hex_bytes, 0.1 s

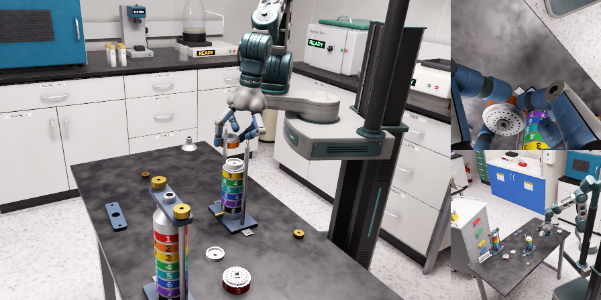R 60 412 978, -10 99 -5, 49 0 -87, 47, tips 0 -33 128, -4 0 148, 0 33 127, -75 0 158. Base. Camera 573, 2 42 91, 100 -4 0

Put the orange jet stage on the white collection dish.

8279147867FC8087F8B53800800800800800800800800800800800800800800800
